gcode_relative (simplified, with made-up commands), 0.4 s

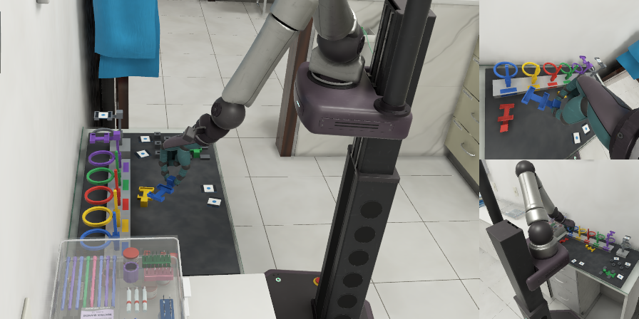R 460 237 973, 8 14 -99, 83 -56 -1, 5, tips 15 32 124, 17 59 125, 6 45 63, -10 43 56, -22 42 51. Base. Camera 403 1453 1812, -7 -84 -54, -100 2 9

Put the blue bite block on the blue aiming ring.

G91 G1 X38.7 Y33.1 Z17.7 A-0.1 B0.5 C-15.9 S0.0
